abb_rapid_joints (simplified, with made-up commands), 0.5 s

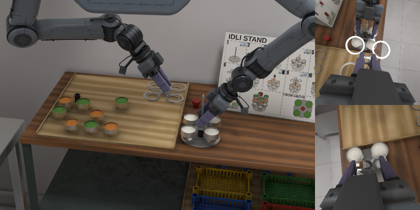R joints -11 61 -53 101 -24 -2 5, 176 -222 83, 7 60 -80, 99 -11 0, 63. L joints 17 26 -74 113 -45 -42 31, 175 -94 206, -7 -60 -80, -99 12 0, 19. Torso joints 708. Base. Camera -1400 -122 1057, 86 3 -51, 4 -100 2
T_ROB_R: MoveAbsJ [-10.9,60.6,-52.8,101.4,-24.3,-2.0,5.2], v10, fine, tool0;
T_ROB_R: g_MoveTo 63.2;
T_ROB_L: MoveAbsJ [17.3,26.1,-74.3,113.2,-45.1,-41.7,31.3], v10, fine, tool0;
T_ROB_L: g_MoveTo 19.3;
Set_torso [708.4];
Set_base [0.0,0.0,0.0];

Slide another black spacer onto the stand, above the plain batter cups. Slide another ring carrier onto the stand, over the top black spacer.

T_ROB_R: MoveAbsJ [-13.4,69.1,-50.7,108.8,-23.4,-3.5,9.1], v150, fine, tool0;
T_ROB_L: MoveAbsJ [18.2,18.3,-75.1,108.1,-46.0,-44.5,32.6], v100, fine, tool0;
T_ROB_L: g_MoveTo 13.4;
Set_base [0.0,0.2,0.0];
